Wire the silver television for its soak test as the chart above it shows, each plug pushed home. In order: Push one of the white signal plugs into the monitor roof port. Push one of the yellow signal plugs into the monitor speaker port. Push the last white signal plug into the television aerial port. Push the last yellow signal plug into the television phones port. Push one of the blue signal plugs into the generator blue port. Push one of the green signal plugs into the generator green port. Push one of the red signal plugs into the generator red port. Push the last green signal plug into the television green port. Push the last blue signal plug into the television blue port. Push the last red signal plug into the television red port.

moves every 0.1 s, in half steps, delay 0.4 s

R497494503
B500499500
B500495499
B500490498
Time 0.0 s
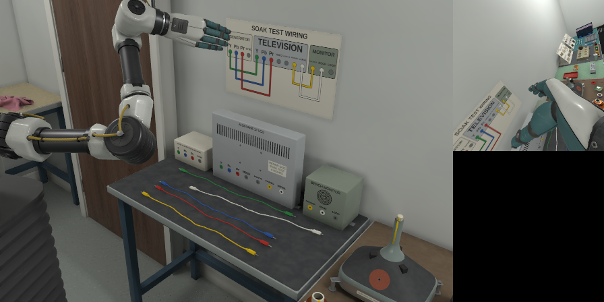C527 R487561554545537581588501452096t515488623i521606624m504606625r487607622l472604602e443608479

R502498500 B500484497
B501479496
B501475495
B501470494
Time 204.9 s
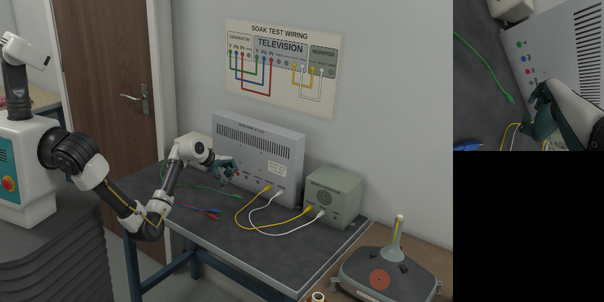C527 R503710601549585480544496590010t517529606i518565608m506543574r490540566l478539559e434708531

R502504502
R506512510
R512524519
R517532524
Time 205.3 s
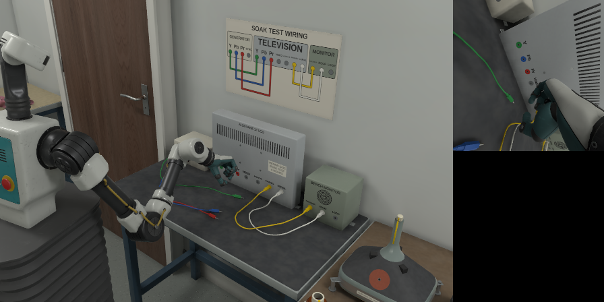C527 R503710601549585480544496590010t517529606i518565608m506543574r490540566l478539559e434708531

R519536527500498498500
R519536527
R514528520
R509518514
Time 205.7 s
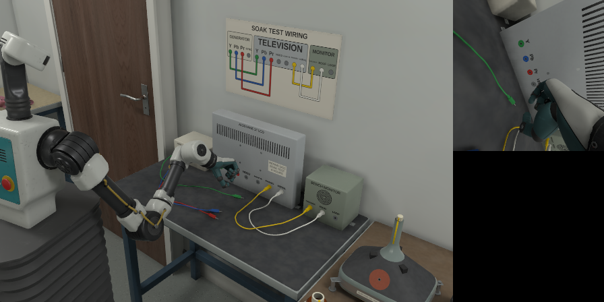C527 R505715605549585480544497590010t517529606i518565608m506543574r490540566l478539559e433708534

hold
hold
hold
R501510496
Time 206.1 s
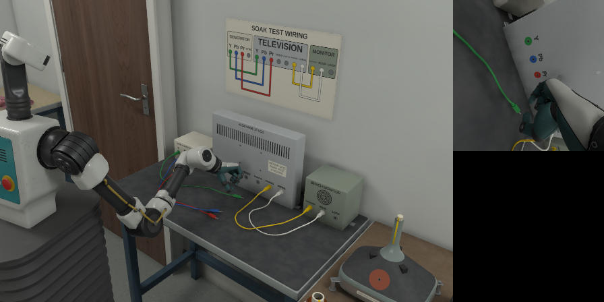C527 R509722609549585480543496590010t517529606i518565608m506543574r490540566l478539559e432708537

R505522497
R507530495498502502500
R505530495
R500528498
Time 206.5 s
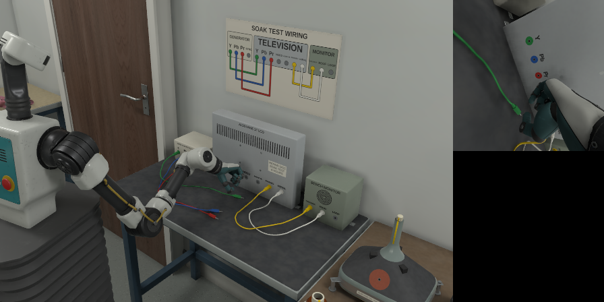C527 R509723609549585480543496590010t517529606i518565608m506543574r490540566l478539559e432708537

R498522500
R498514500
R498510498
hold
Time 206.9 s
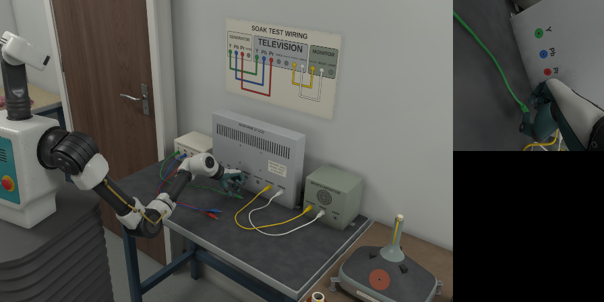C527 R511729609548585479544498590010t517529606i518565608m506543574r490540566l478539559e432709536

R498506500500500500500
hold
Rt501500501
Rt501504501i501495500
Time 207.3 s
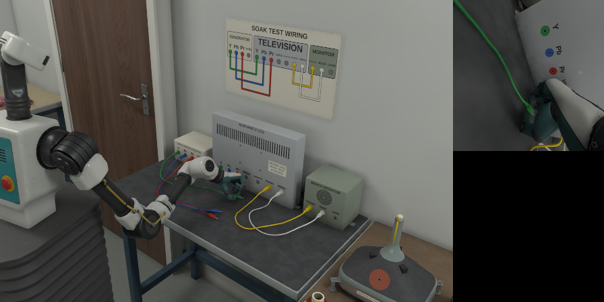C527 R511731609549585479544497590010t517529606i517565608m506543574r490540566l478539559e431709536

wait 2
Rt501503500i501495500
Ri501495500
Rt501503500
R495508495t500497500i500494500
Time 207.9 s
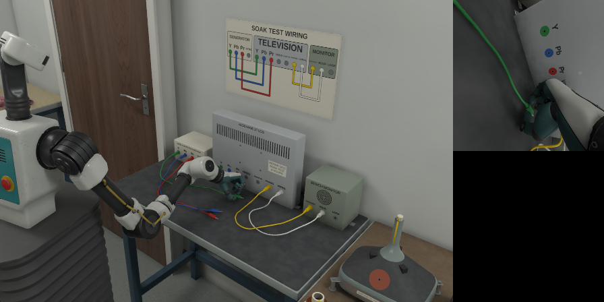C527 R511731609549585480544496590007t517531606i518563608m506543574r490540566l478539559e431709536

hold
hold
Ri501494499
Ri501493499
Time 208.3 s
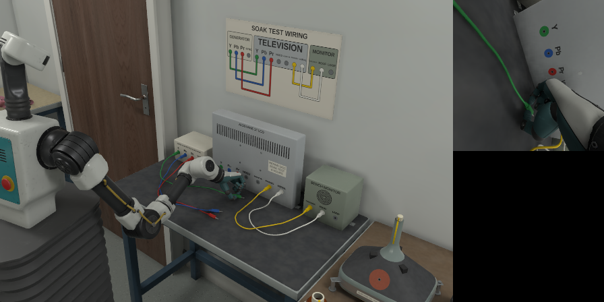C527 R511731609549585480544496590004t517533606i518562608m506543574r490540566l478539559e431709536

hold
hold
Ri501493499
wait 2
Ri501493499
hold
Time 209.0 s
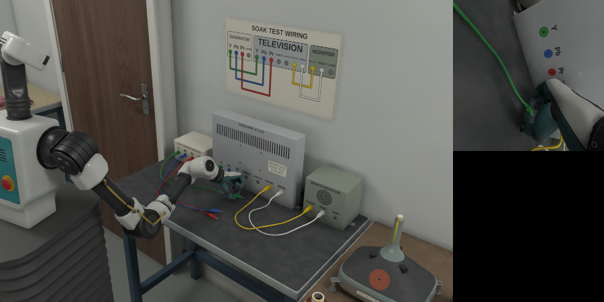C527 R511731610549585480544495590007t517530606i518560609m506543574r490540566l478539559e431709536

hold
Rt501505498i501493496
Rt502515493i503485490m500500497r500500498l500500498
Rt503523487i505478483r500500497l501500497
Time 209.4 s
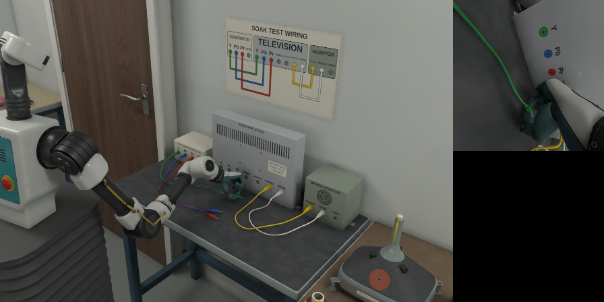C527 R511731610549585480544495590006t517530606i518558609m506543574r490540566l478539559e431709536

Rt503524486i505477483m500500497
Rm500500497r500500497l501501497
R495506495498500500500t503522487m500500497r500500497
R495508495494500490500m500500497l501500498
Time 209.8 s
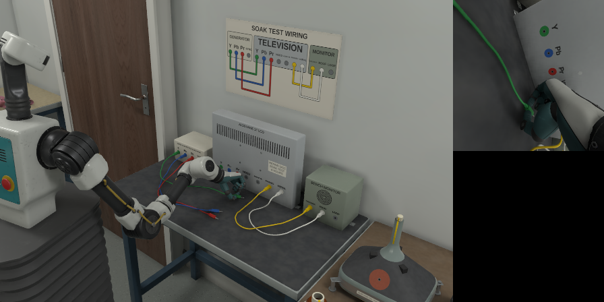C527 R511731609549585480544496590001t518534605i519556607m506543572r490540564l478539558e431709536

R495510495488500481500m500500497r500500497l500500498
R495512495484502472500
R497512495481502467500m500500497r500501497l500500498
R497512495481502467500
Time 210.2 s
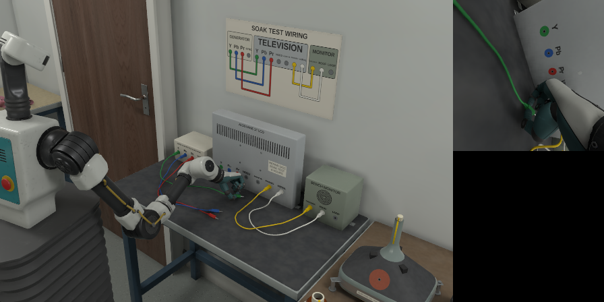C527 R511731609550584480544496590000t517535605i519556608m506543569r490540561l479540555e431709536

R497510495484502472500m500501497l500501498
R497502495490500481500i505477483r499501498
R499490496494500492500
R499474496497500497500
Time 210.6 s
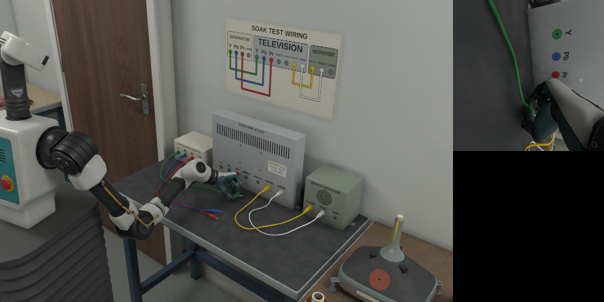C527 R511731609567568470544496590000t517536605i519556607m506543565r490541558l479540553e423712539

R498458498i505477482m500501499r500502499l500501499
R498452500t503519488i505479484
R498454500t503515491i504482487m500501499
R498470500t502511494i503486491m500501498r500501498l500501499
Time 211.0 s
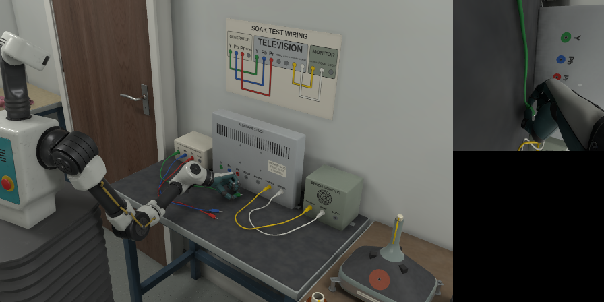C527 R511730608572561467544497590000t517536605i519555608m506544563r490541556l478541551e422712539

Rt502507496i503489493m500500499r500501499
hold
Rm500499501r500500501l500500501
hold
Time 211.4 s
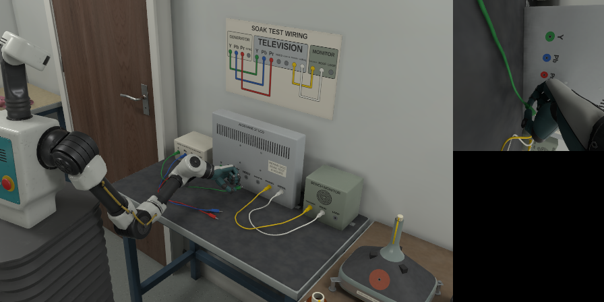C527 R511721608573560467544497590000t518536605i519555608m506546562r490543555l478542550e423712540

R496496499
R492494500500494502500
R485490503499486504500
R478484505497476505500
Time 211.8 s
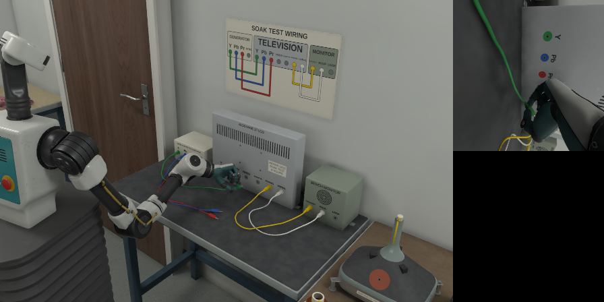C527 R511721608573560467544497590000t518535605i519555608m506545562r490543555l477543550e423712541

R472480506496468509500
R468476507495462511500
R465476509497460512500
R465476509497460512500
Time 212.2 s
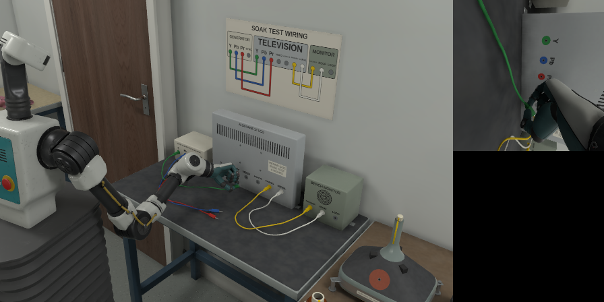C527 R510720609574561471538498593000t518535605i519555608m506545562r490543556l477543551e423712539

R465478509495462511500t500511494i503486491m500500501l501499500
R467478509495462511500t501513493i504484489
R467478511495460511500
R468482515495460511500
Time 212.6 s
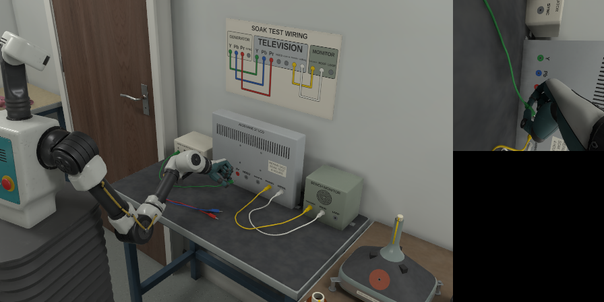C527 R502716612574567492508503600000t518535605i519555608m506545562r490543556l477543551e426712532

R469486520495462513500t501516491i504482487
R474492525497462514500t502518489i505480485
R475496527497462512500t502520488i505478483
R477500530495460511500t503521487i505478482
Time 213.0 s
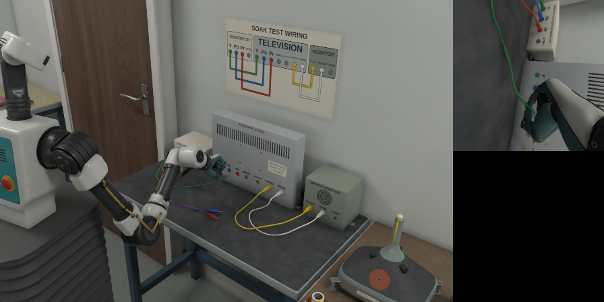C527 R496713615568572510479507598000t518535605i519555608m506545563r490543556l478542551e433710528

R475498531495460511500t503520488i505479484
R477498530497462512500i505479483
R477502530497462514500t503521487i505478482
R484506533495464511500
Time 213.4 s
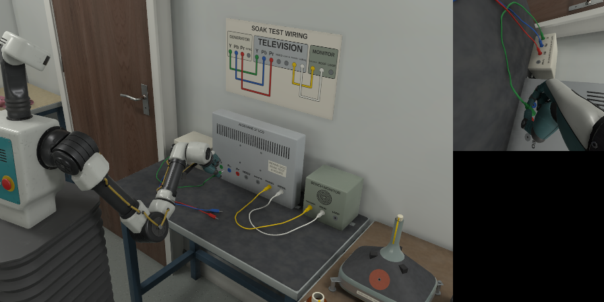C527 R491712621559577523456507590000t517535605i519554608m506545563r490543556l478542551e438707528

R492512535496468509500
R502518537496472507500
R506520536498476508500
R508516528499482506500
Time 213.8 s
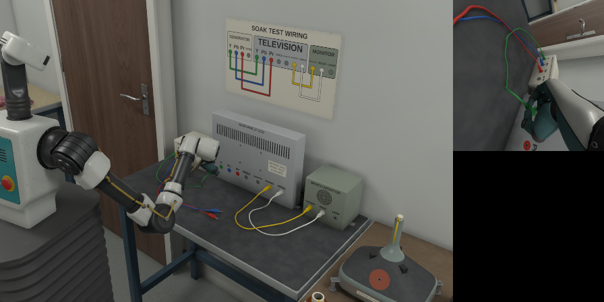C527 R486714627544583535432505574000t517535605i519555608m506545563r490543556l478542551e443702533

R504510519499488504500
R502504509t503519488i505479484
R498498502500498500500t503515491i504482487m500501499r500500499l500501499
Rt502511494i503486490m500501498r499501498
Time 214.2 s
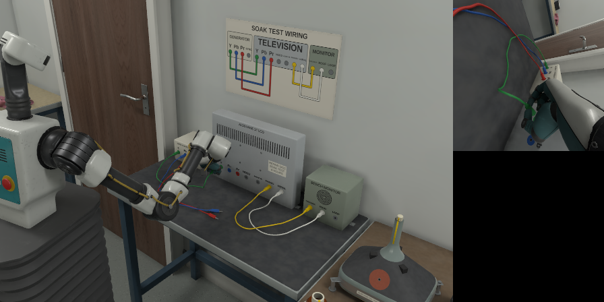C527 R487719636531586541418502558000t517536605i519555608m506545563r490543556l478542551e445696546

Rt501508496i502489493r499501499
R498496500m501500500
Rm500500501r500500501l501499501
R505498505505502497500
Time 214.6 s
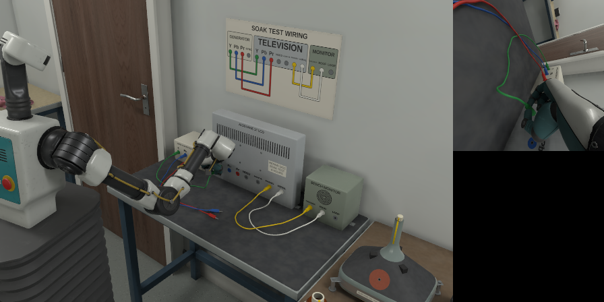C527 R487719637529586541417501555000t518535605i519555608m506546562r490543555l478542550e446695548

R510500510507502495500
R510500512507502497500
R508498512504502499500
R506496512
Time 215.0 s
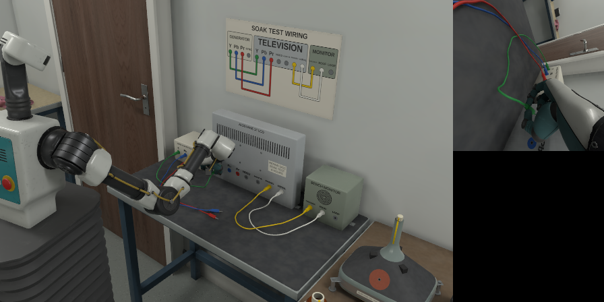C527 R488719638529586542417501556000t517535606i521555608m507546562r490544555l478542550e446695548

R504496509
R503494507t503511494i501486491m500499501
Rt503514492i501484489
R503492507503500497500t503516491i502482487
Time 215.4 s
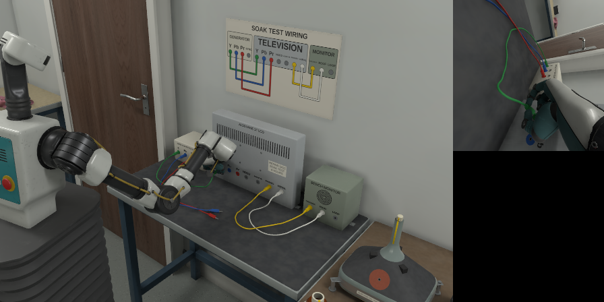C527 R490720640531584544418500557000t517535605i521555608m506546562r490544556l478542551e446694550

R503488507505500495500t503518489i504481486
R501486504510500494500t504521487i505479485
R499484504512500490500t504522486i505479484
R499484506512500490500
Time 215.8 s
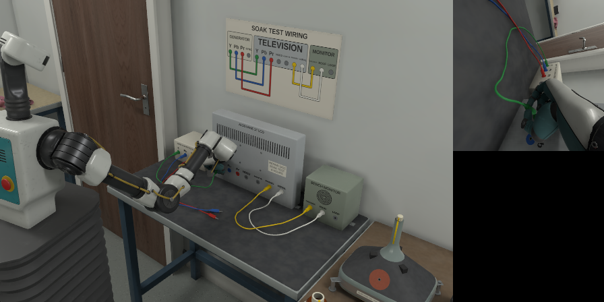C527 R490720641531584545417501556000t518535605i519554607m506545563r490544556l478542551e446694550

R499486504510502494500t503521487
hold
R502494502
hold
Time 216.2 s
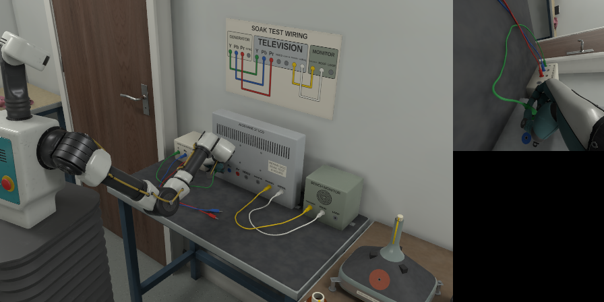C527 R490718641535579550417501556000t518535605i519554607m506545563r490544556l478542551e445695548

hold
hold
hold
hold
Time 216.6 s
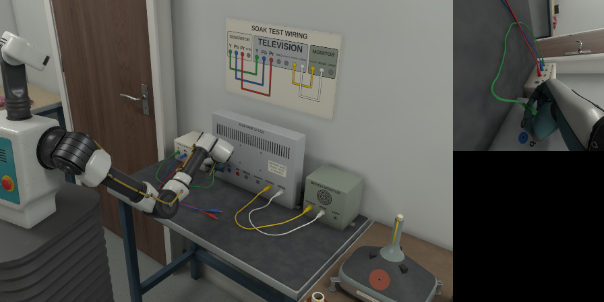C527 R490717642537577553418501557000t518535605i519554607m506545563r490544556l478542551e445696546

R500496500500500500500
R498496500
R493496494
R490496490
R487498485
R487496487t503518488i504481486m500500499
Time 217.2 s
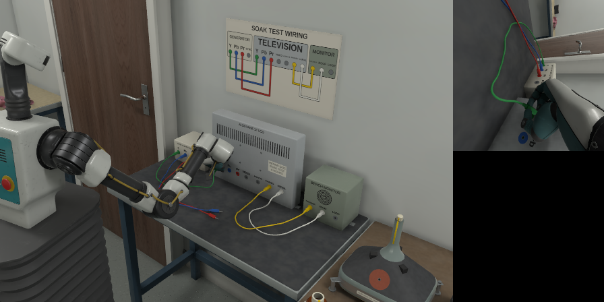C527 R490717642537576553418500557000t518535605i519554607m506545563r490544556l478542551e445696546

Rt503514492i504484490m500501498r500500499l500501499
Rt502510494i502488493
Rt502508495i502489494
Rm500500501
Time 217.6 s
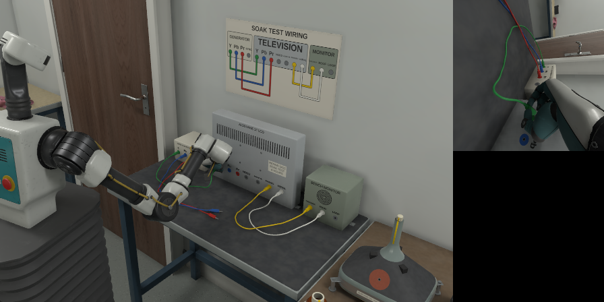C527 R489717640537577553418501557000t518536605i519555607m506545563r490544556l478542551e445698544

hold
R498496498500502500500
R498502498497506503500r500500501l501499501
R500506498494508507500
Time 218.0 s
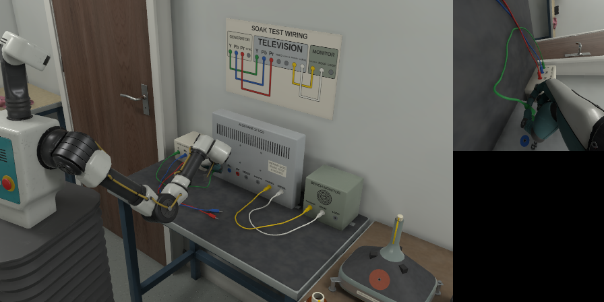C527 R488717640537577553418501557000t518535605i520555608m506546561r490544555l478543550e445698542

R502508498492510508500
R502506498492510506500
hold
hold
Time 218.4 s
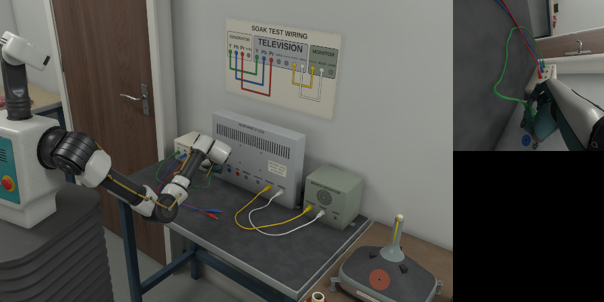C527 R488719639536579550420500559000t518535605i520555608m506546562r490543556l478542550e444698543

hold
R502496502
R504496509
R506494512
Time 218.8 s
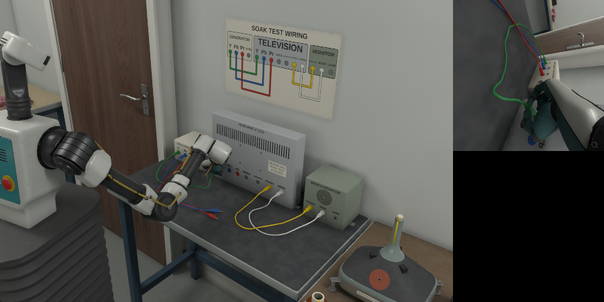C527 R489720639536581546422499563000t518535605i520555608m506546562r490543556l478542551e444698544

R506494510
R503496505
Rt502510495i502488492
R500492502502500498500t501512493i502485490
R500488502505500497500t502515492i503483489
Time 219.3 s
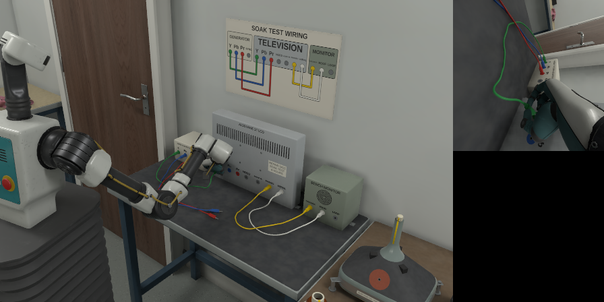C527 R490720641536581546422499563000t518535605i520555608m506546562r490543556l478542551e444697547

R500482502510500494500t502517490i504481487
R500480502512502490500t503519488i505480484
R500480502510502490500t503521486i505478482
R500482502508500494500
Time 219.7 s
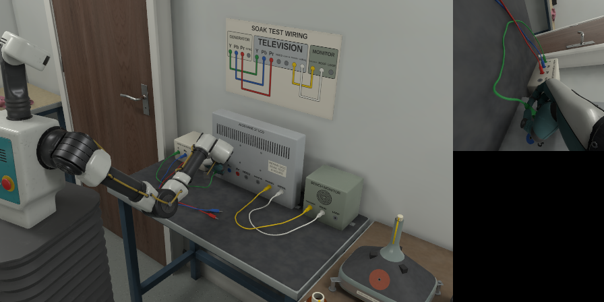C527 R490720641536581546422499563000t518535605i519555608m506546562r490543556l478542551e444697547

R500484502507500495500t503521487
R502486502505500497500
hold
hold
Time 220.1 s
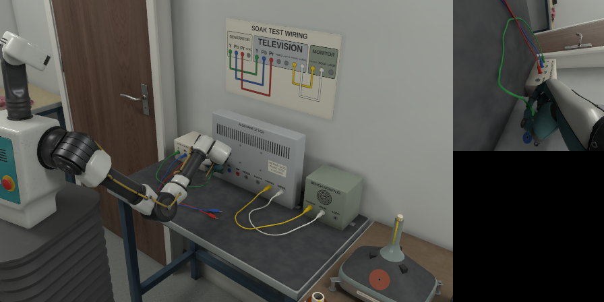C527 R490718641540577550422499563000t518536605i519555608m506546562r490543556l478542551e443699544

R500486500
R500486500
R503488505
R508492510501500496500
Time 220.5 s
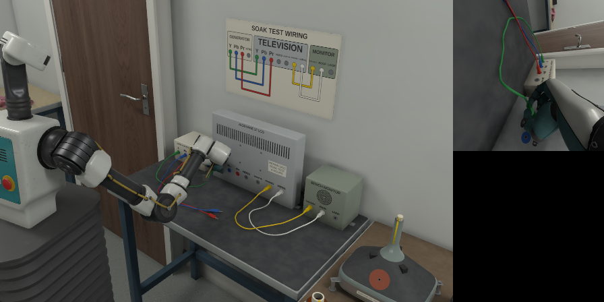C527 R491718642540576552422499563000t519536605i519555608m506546562r490543556l478542551e444699544

R511490513491500486500
R510490512483502474500
R508490512479502467500
R506490510479500465500
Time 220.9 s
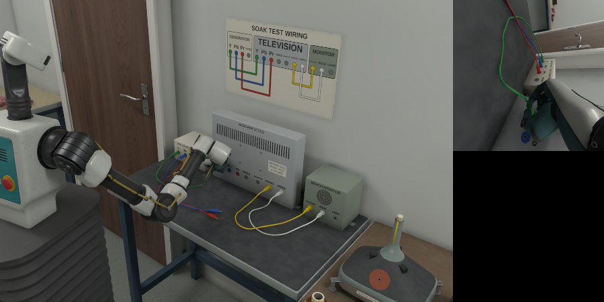C527 R491718642540576552422499562000t519536605i519555608m506546562r490543556l478542551e444698545

R504488509479500465500
R504488509482500469500
R506488508499500487500
R506486508518498510500
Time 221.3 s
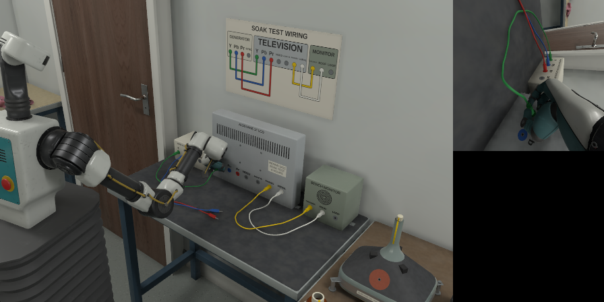C527 R492719643553573543423520561000t519536605i519555608m506546562r490543556l479542550e438698553

R509486506530498521500
R509486506533500526500
R509486506531502527500
R508486508529502527500
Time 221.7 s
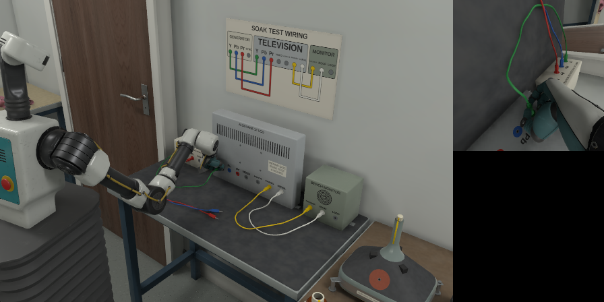C527 R493719643562568539426534559000t519536604i519555608m506546562r490544556l478542550e435699554

R508486508519500517500
R507486506
R502488502504502499500
R497490497
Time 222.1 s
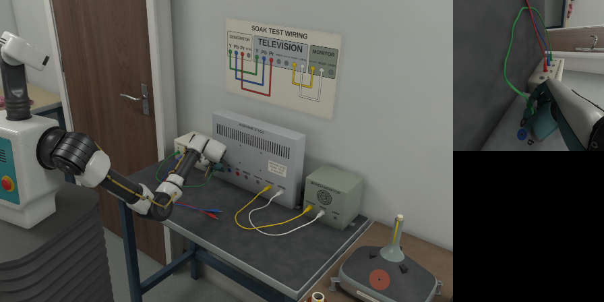C527 R492719644548570553422507562000t519536604i519555608m506546562r490544556l478542550e442699545

R495490495
R495490497502500498500
R497490497
hold
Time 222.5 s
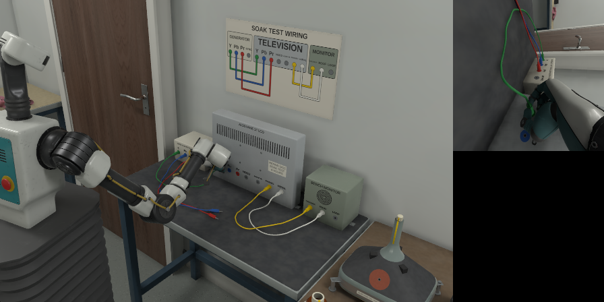C527 R492719644545570556422499563000t519536604i519555608m506546562r490544556l478542550e443700542

Rt501516490i504482487
Rt500506497i501493496
Rt500499500i500501500
Rt500496501i500503500
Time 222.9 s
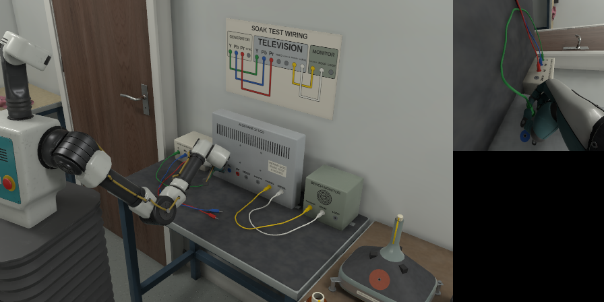C527 R492718643545569557422499563000t519536605i519555608m506546562r490544556l478542550e443700542

Rt500495500i500504499
Rt499491501i499509498m500499505r500498503l500499503
Rt499495501m500499506r500499503
Rt499499501i499504500m500498508r500499505l501498506
Rm500499507r500499503l500499503
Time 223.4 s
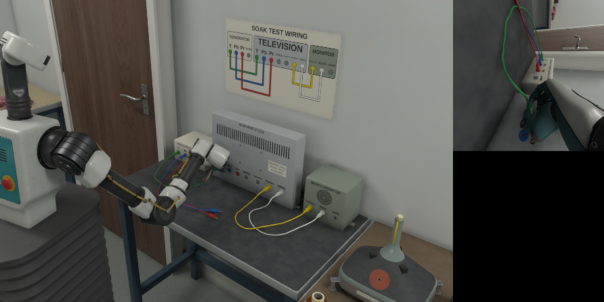C527 R492717643545568557422499563004t519533606i519558609m506546562r490544556l478542550e443700542

R495490497r500497504l501498503
R492482492m500500503r500499505l501499503
R487470485497504503500m500500502r500499503
R482464480492510506500r500500502l500500502
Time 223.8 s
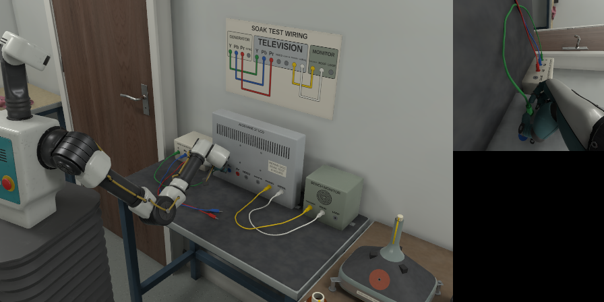C527 R492718643545569557422499563012t518528607i517566608m506544569r490542560l479540555e443700542

R476464470490516510500r500500501
R472468461487524513500r500500501l500501501
R478476450489530514500
R486484444493536511500
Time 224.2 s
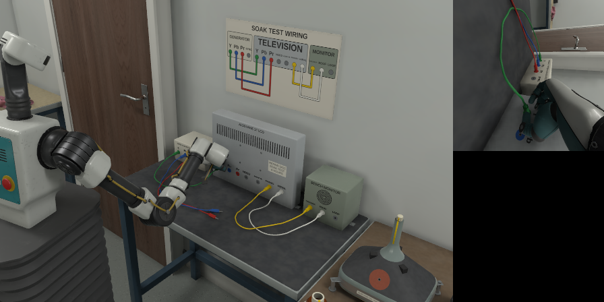C527 R491714641545570555424498564010t518529607i517565608m506543574r490540565l479538558e443700540

R495494439496538507500
R499496438499540506500
R500498436499540504500
R500498436499540504500
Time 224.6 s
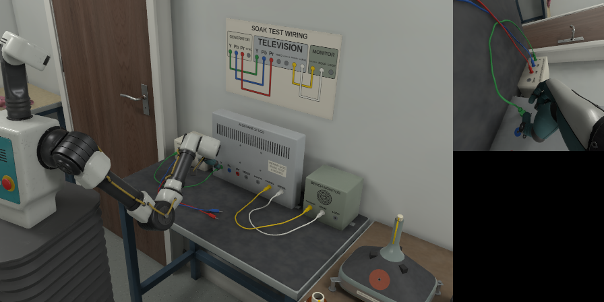C527 R486709632547578541436498577010t518529607i517565608m506543574r490540566l479539559e442703533

R500498436499540504500
R500498436501540504500
R500498436501540504500
R502498437499540504500
